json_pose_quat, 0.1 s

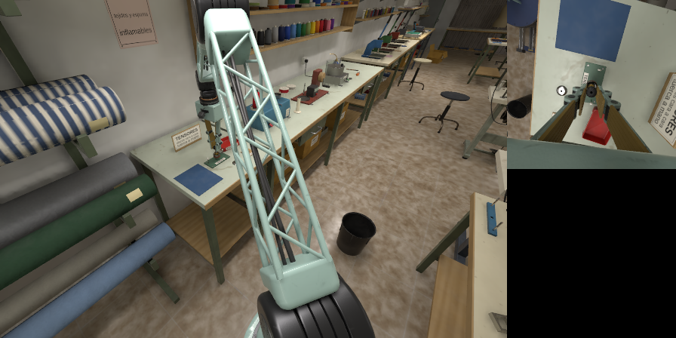R 803 -506 982, 0 0 -100, 100 7 0, 25. Camera 33 142 1607, 48 -61 -62, -79 -62 0
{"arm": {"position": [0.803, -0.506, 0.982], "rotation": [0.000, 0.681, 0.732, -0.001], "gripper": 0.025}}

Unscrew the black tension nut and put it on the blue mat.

{"arm": {"rotation": [0.000, 0.533, 0.846, -0.001], "gripper": 0.016}}
